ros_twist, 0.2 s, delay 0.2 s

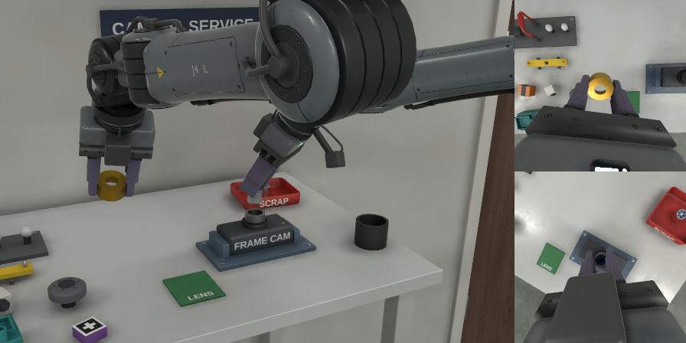R 369 18 914, 40 32 -86, 62 -79 0, 22. L 353 258 957, 44 2 -90, -20 -97 -11, 41. Base. Camera -474 452 1270, 84 -44 -33, -46 -89 2

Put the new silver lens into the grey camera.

right_twist: {linear: {x: 0.000, y: 0.000, z: -0.005}, angular: {x: 0.00, y: 0.00, z: 0.00}}
right_gripper: {position: 0.014}
left_twist: {linear: {x: 0.000, y: 0.000, z: 0.000}, angular: {x: 0.00, y: 0.00, z: 0.00}}
left_gripper: {position: 0.031}
cmd_vel: {linear: {x: 0.000, y: 0.000}, angular: {z: 0.00}}
